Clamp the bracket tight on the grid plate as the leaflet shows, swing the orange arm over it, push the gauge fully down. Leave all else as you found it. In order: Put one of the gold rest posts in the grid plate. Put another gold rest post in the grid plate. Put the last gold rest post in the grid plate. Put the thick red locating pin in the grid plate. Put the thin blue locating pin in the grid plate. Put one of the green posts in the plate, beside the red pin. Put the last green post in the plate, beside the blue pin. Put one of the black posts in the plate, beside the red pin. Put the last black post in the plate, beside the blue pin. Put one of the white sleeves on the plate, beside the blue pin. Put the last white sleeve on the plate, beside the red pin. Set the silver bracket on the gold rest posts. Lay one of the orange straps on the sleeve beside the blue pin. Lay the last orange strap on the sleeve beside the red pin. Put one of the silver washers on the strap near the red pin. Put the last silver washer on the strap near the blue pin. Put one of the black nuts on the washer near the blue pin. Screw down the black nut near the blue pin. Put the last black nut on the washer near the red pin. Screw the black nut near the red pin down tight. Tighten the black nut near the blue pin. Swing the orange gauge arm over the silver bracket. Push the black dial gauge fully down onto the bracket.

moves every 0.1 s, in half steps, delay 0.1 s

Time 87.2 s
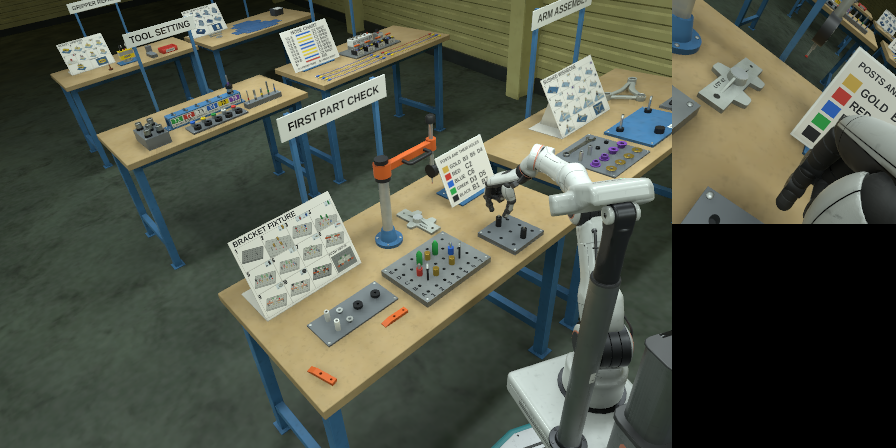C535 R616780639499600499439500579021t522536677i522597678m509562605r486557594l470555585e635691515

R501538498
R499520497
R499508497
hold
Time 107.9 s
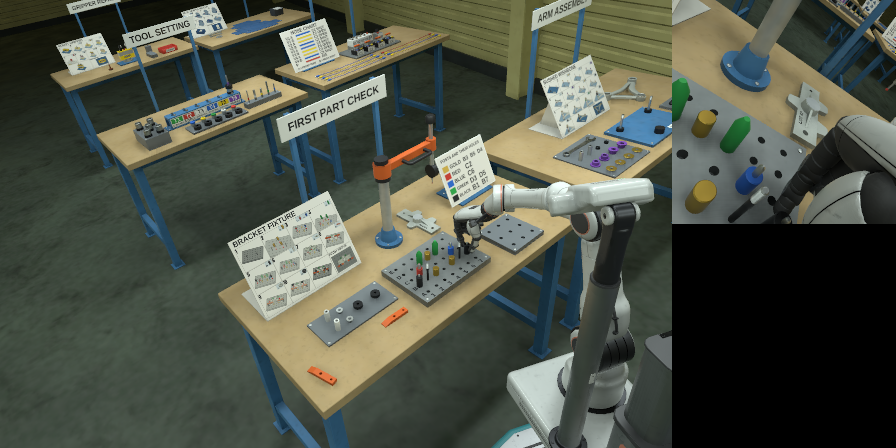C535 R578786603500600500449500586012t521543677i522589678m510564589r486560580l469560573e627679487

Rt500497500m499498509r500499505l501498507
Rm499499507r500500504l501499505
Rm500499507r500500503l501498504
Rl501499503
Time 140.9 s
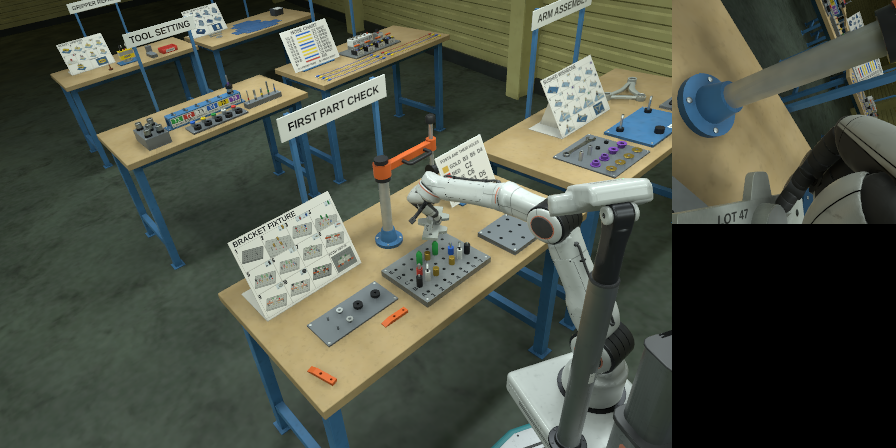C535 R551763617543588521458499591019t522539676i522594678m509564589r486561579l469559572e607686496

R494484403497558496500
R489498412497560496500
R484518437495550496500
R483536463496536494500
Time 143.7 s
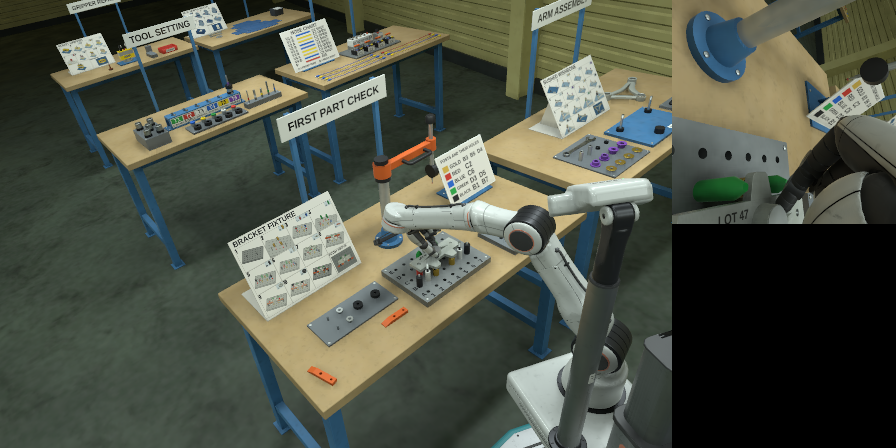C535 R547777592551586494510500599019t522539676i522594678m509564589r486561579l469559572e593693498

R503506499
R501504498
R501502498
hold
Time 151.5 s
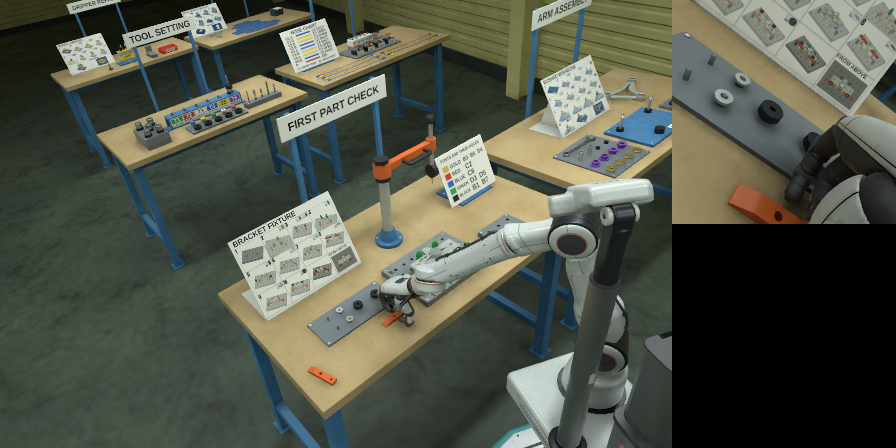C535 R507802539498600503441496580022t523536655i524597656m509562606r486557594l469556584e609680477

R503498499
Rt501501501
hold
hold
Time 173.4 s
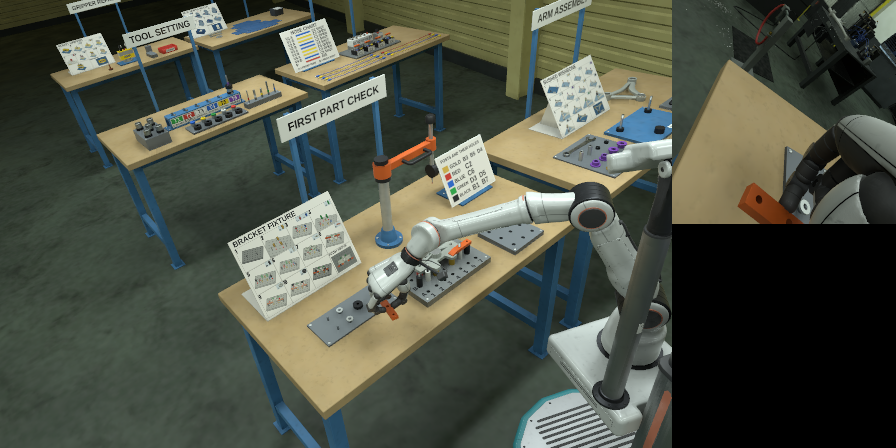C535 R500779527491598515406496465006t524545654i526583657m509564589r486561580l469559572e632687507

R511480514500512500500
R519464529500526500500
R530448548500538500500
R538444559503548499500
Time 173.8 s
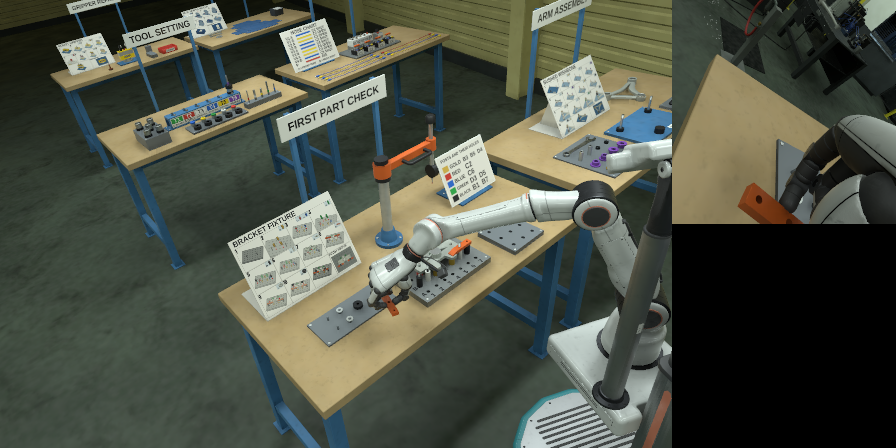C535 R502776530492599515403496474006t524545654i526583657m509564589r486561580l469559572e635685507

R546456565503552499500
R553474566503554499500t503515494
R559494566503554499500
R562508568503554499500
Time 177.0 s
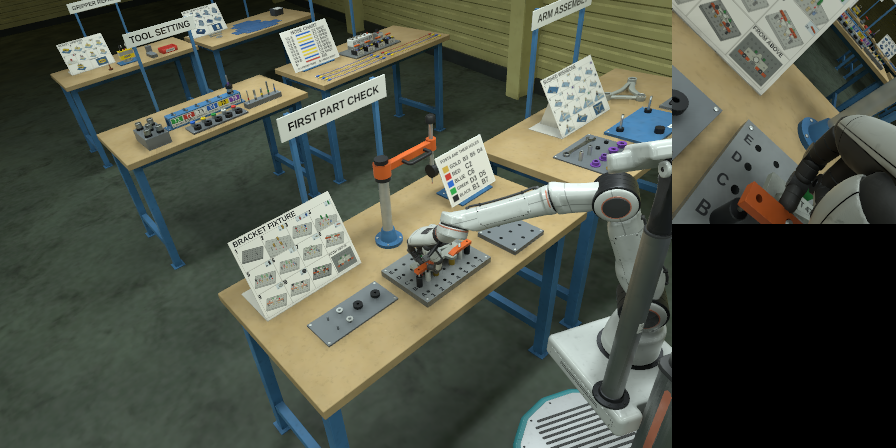C535 R538780573512599512439498579006t525545655i526583657m509564589r486561580l469559572e646681507

R503508499
R503508499
R503508499
R503506499
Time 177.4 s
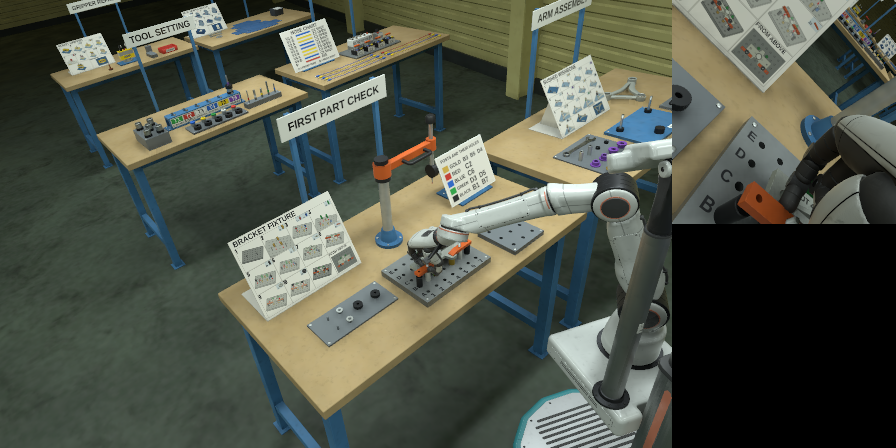C535 R538783573512599512439498579006t525545655i526583657m509564589r486561580l469559572e645681507

R503506499
R503508499
R502508501
R502504501
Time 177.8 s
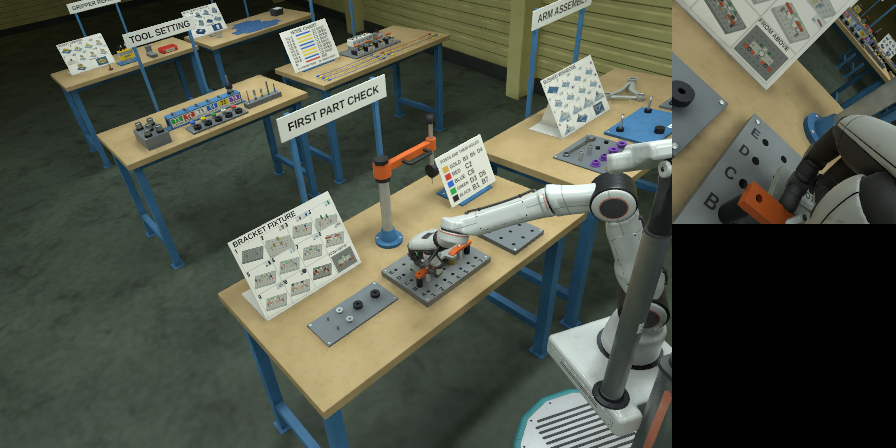C535 R538785573512599512439498579006t525545655i526583657m509564589r486561580l469559572e644681507

R503506499
R503498499500500500500
hold
hold
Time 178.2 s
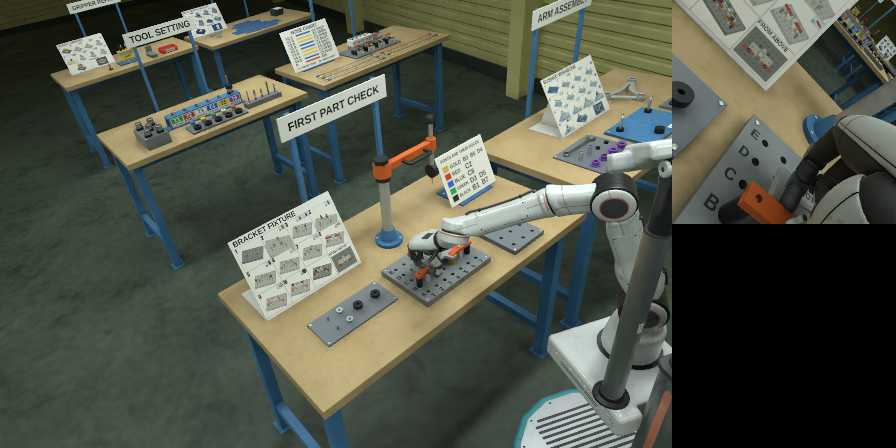C535 R538785573512598513439497579006t525545655i526583656m509564589r486561580l469559572e645681507

hold
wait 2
R503498499498500499500t502511496i501490495
Rt500504499i500496499
Rt500499500i500501500
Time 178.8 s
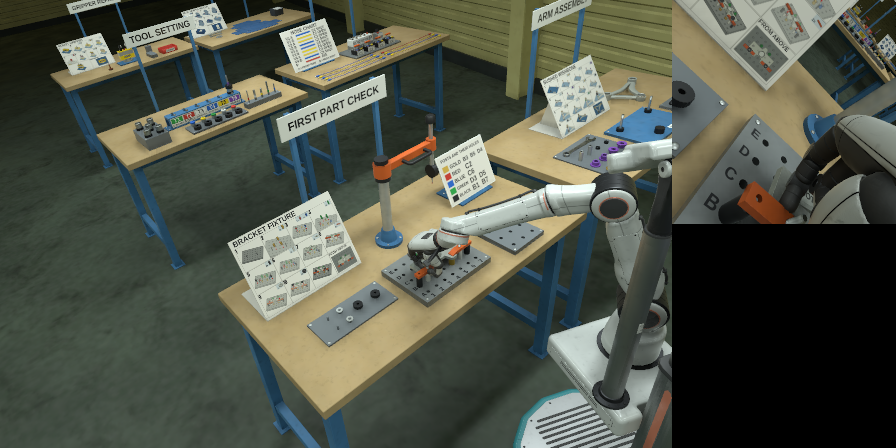C535 R538785573512599512438498579007t525545655i526583657m509564589r486561580l469559572e644681507

Rt500499500
Rt500498499i500502499
Rt500498499i500502499
Rt499495500i499507500m500499503r500499502l500499502
Rt499492500i498513500m500499508r500498506l501497504
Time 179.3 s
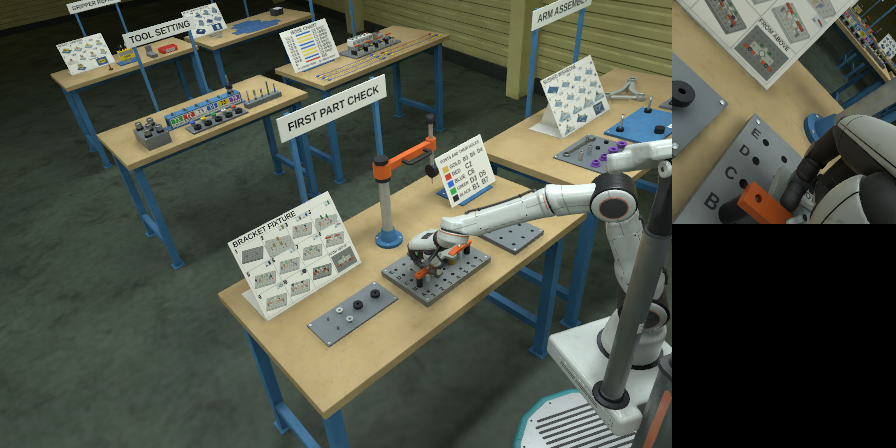C535 R538785573512599512439498579011t525542654i526586656m509564589r486561580l469559573e644681507

Rt499495500i498513500m500497510r500498505l501497507
R502500501t500499500i498511500m499498510r500498509l501499505
Rm499500508l500499503
Rt500501500i499505502m500501506r500499507l500500502
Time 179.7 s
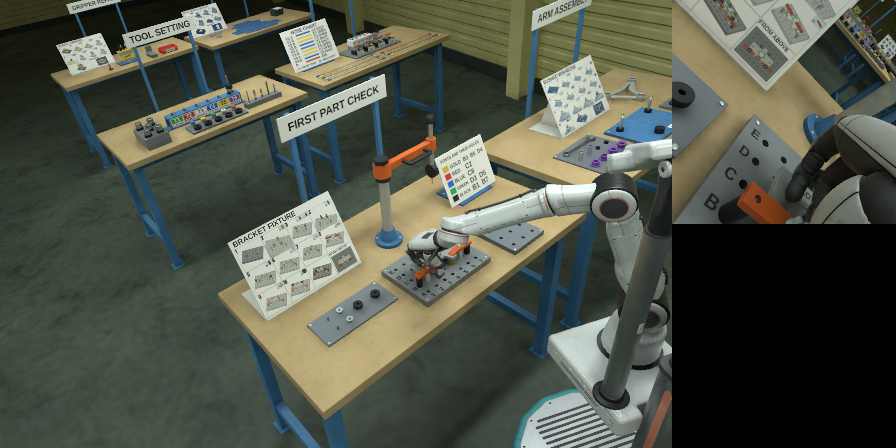C535 R538784573512599512438498579020t524537655i524598655m509561602r486558590l469556579e644681507

R502498501i499504502r500500503l500500502
R496480498i499503503r500500502l501500502
R484466492498496499500i499502502m500500501r500500501l501500502
R454474475497486501500i500497500l501500503
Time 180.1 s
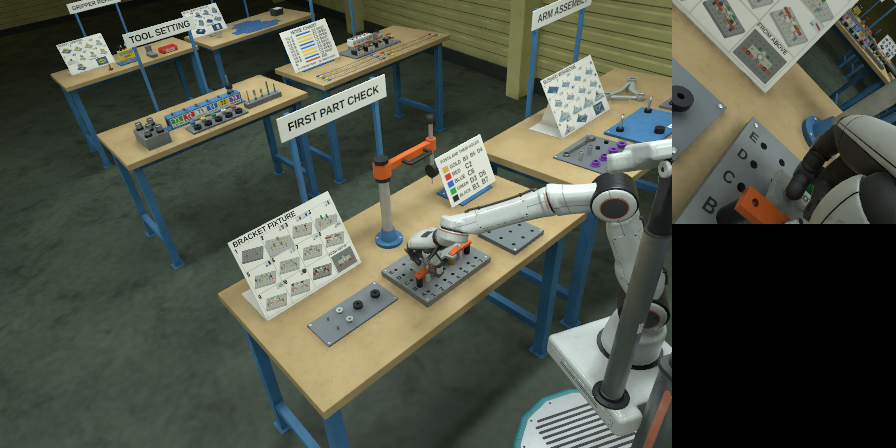C535 R536781572512599512438498578022t524537655i523601657m509562605r486557593l470556582e645681507

R425496461496478505500i501495499
R411514454496474505500l500500502
R407518453495474506500
R409520454496474507500i500499500
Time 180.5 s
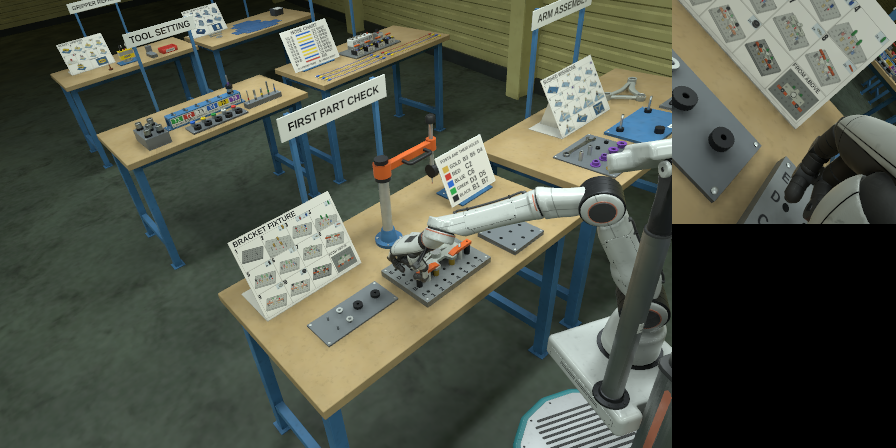C535 R521782564509599511426499567020t524537655i524596657m509561605r486557594l470556584e638684508

R409520454494474508500
R409520454494474508500
R408518455494474508500
R407518453494474508500
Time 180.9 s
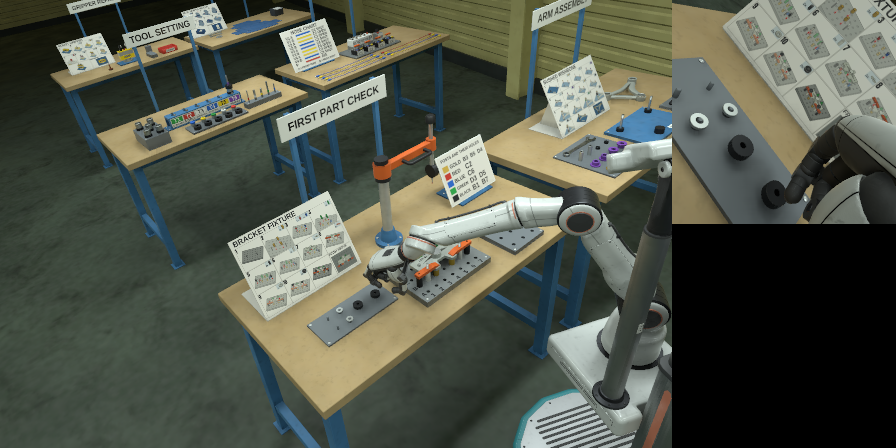C535 R500787554504600508415499552020t524537655i524596657m509561605r486557594l470556585e626691509

R409520454492474507500
R409520454492474507500
R412520457493474505500
R424520463495478506500
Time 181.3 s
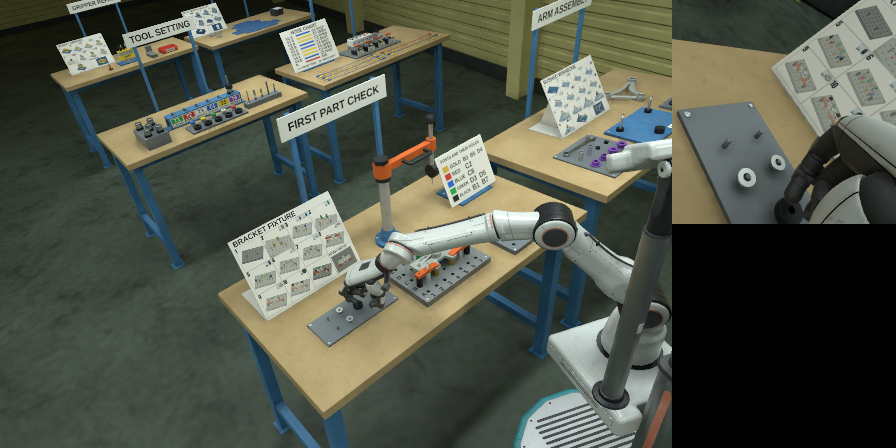C535 R480792544501600504406499535020t524537655i524596657m509561605r486557594l470556585e613701511

R442520472495484506500
R468520484
R489520495497498505500
R499512497
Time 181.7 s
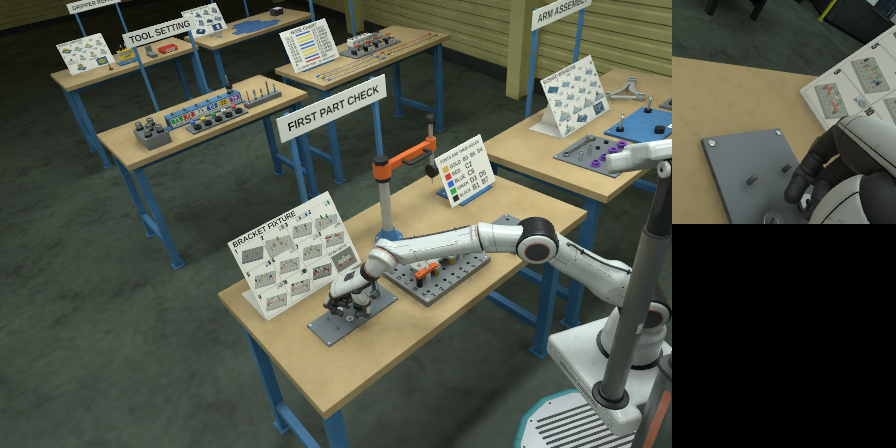C535 R469797539499600501403499526020t524537655i524596657m509561605r486557594l470556585e603713512

hold
R502498501
R502498501
hold
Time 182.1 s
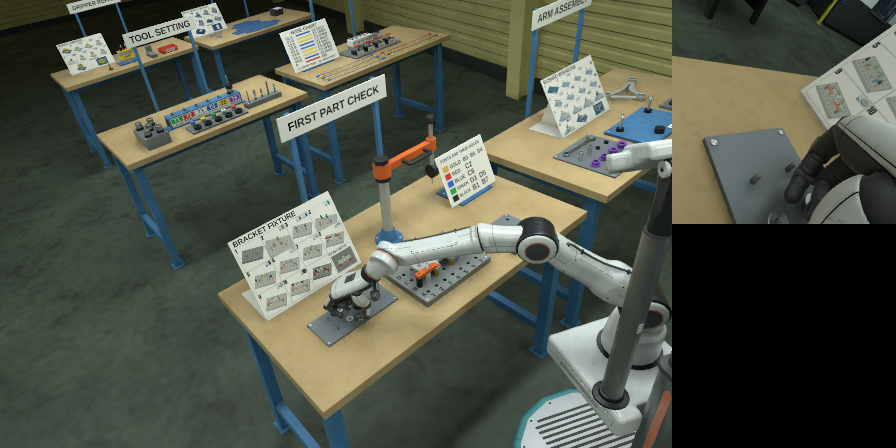C535 R469798539497600501403497526020t524537655i524596657m509561605r486557594l470556585e603713512

R503502499
R502506501501498503500
R502506501
hold
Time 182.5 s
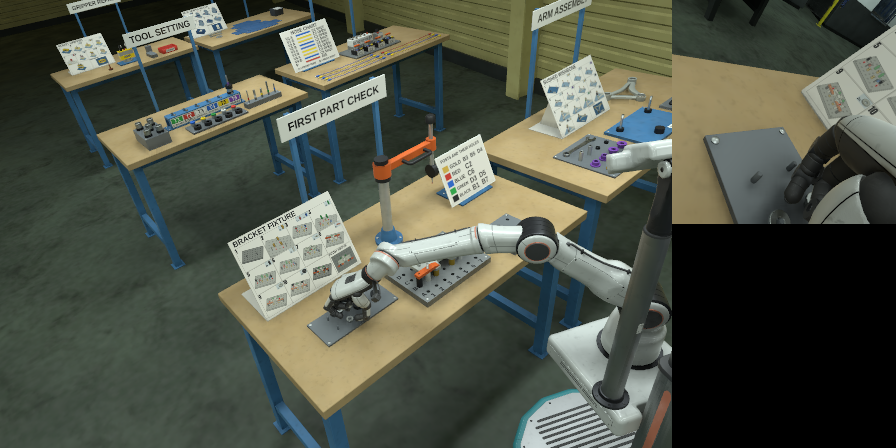C535 R469799539496600501403496525020t524537655i524596657m509561605r486557594l470556585e603713512

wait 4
R502496496
hold
hold
hold
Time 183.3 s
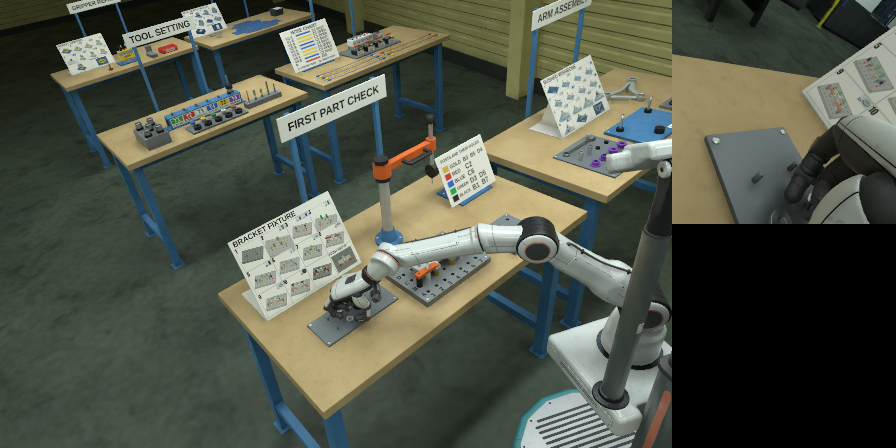C535 R469799539496600501403496525020t524537655i524596657m509561605r486557594l470556585e603712512

Rt500502500i500497500
Rt500504500i500495500
Rt500504500i501495500
Rt500503500i501495500
Rt500502500i501495500
Rt500502500i500495500
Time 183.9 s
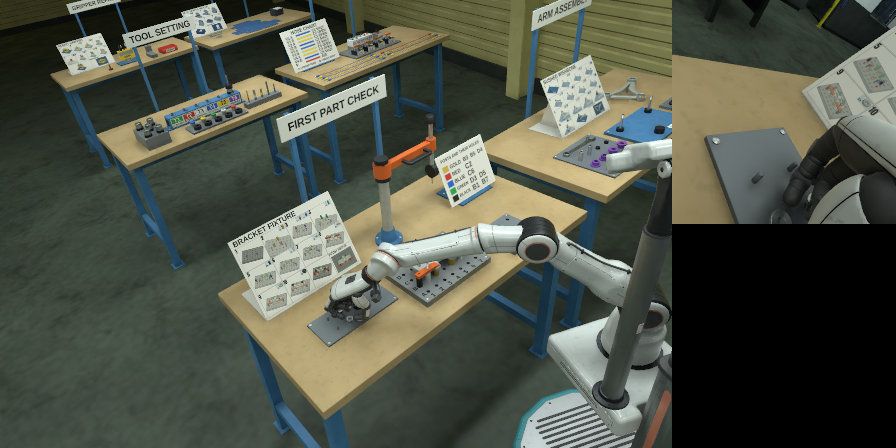C535 R469799539496600501403496525012t524542655i525590657m509561605r486557594l470556585e603712512

Rt500503500i500495500
Rt500503500i500495500
Rt500504500i501495500
Rt500500499i500499499
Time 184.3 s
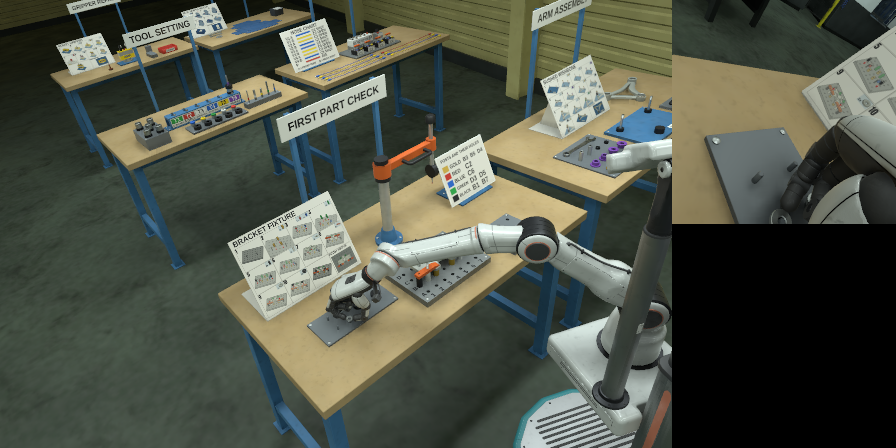C535 R469799539496600501403496525007t524544655i525584657m509561605r486557594l470556585e603712512

Rt500502499i500498498m500500498r500500498l501500499
Rt500503498i500497497m500500495r500500496l501500496
Rt501504499i501496499r500500496
Rm500500495r500500496l501500496
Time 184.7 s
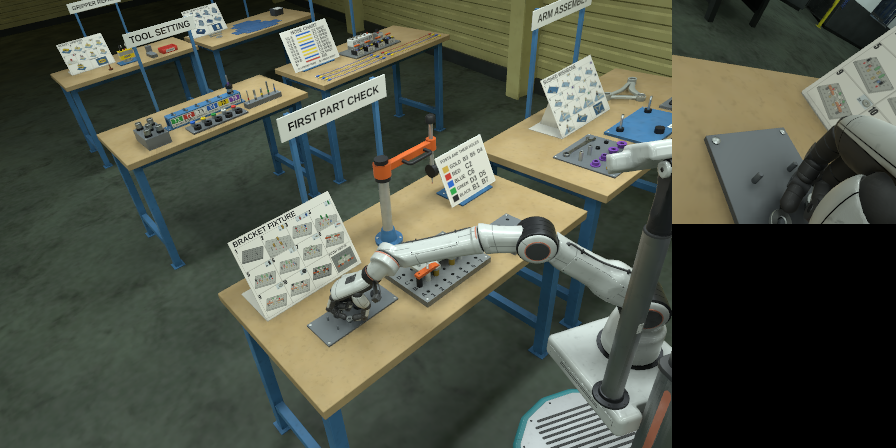C535 R469799539496600501403496525006t524545654i526583656m509562602r486557591l470556582e603712512

Rm500500495r500500496l501501496
Rr500500496
Rm500500496r500501496l500501497
hold
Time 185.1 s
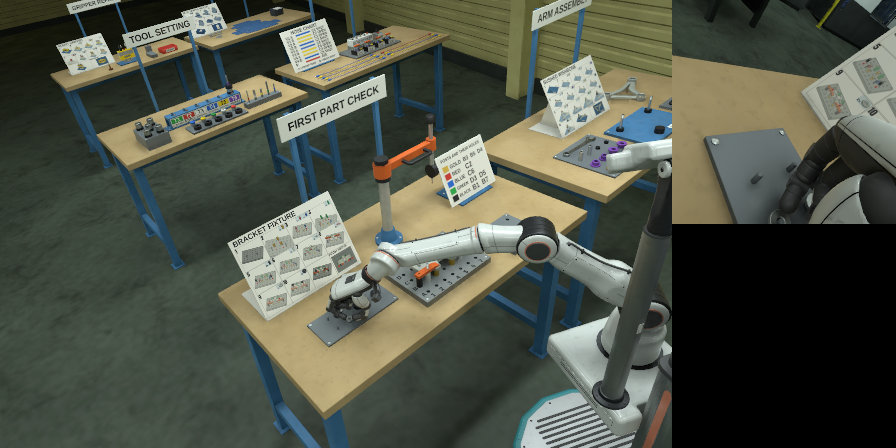C535 R469798539496600501403496525006t524545654i526583656m509562596r486557586l470557578e603712512

R503496499m500501497r499502498l500501498
R503490499
R502484501t500504499i500496499r499502498
R504476502t500505498i500495498m500501499
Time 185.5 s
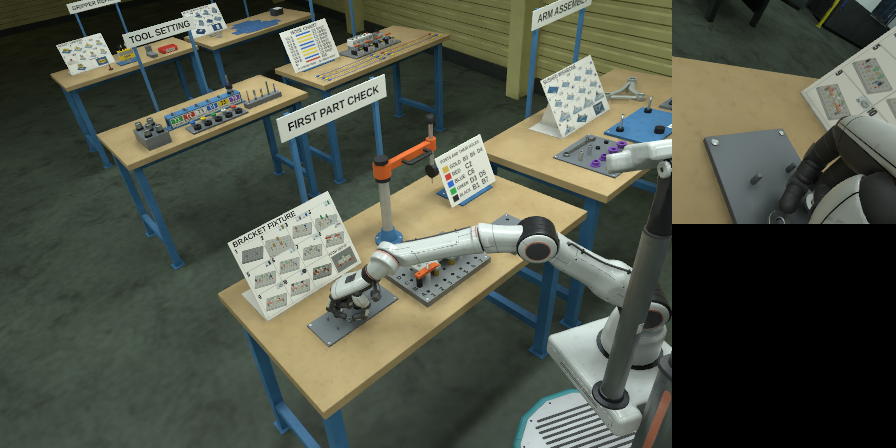C535 R469798539496600501403496525006t525545655i526583657m509563593r486559584l470558576e603712512

R513468504t500506498m500501498r500501497l500501498
R530462512
R558462528t501506498m500501497r500501497l500501498
R581468539
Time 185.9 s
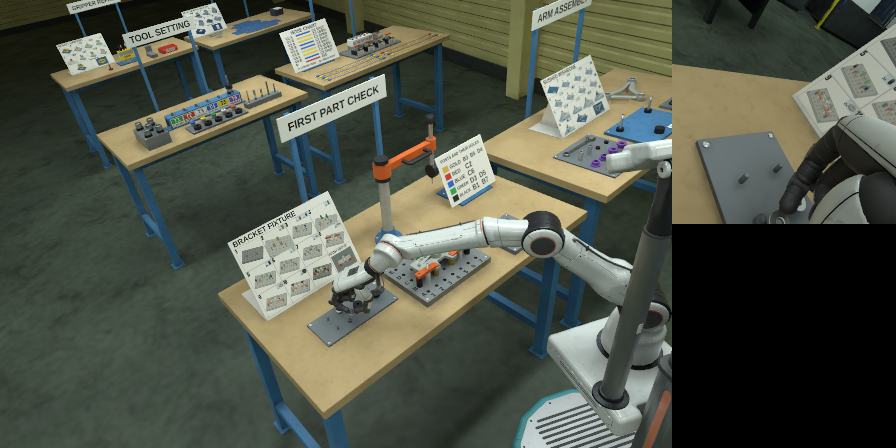C535 R475790542496600501403496525006t524545655i525583657m509564591r486560581l469559573e609705513

R590470544
R592472545
R594474546
R594474546
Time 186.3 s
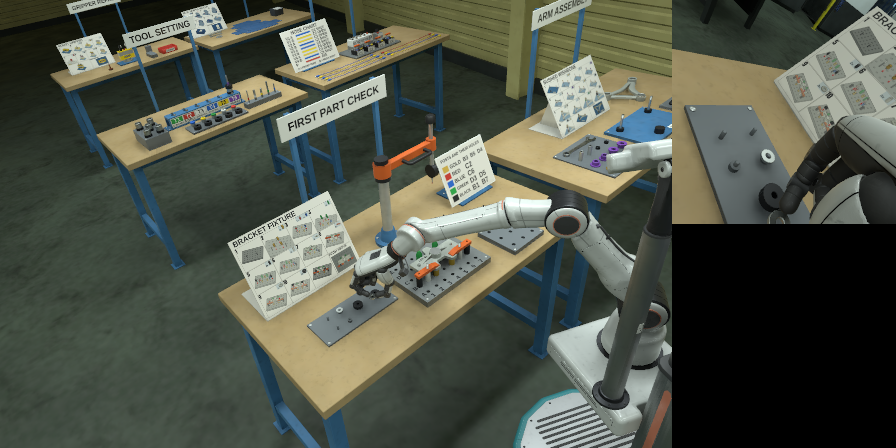C535 R492785551495600501403495525007t524545655i525583657m509564589r486560580l469559573e621695514

R594474546
R594474546
R594474546
R592472545
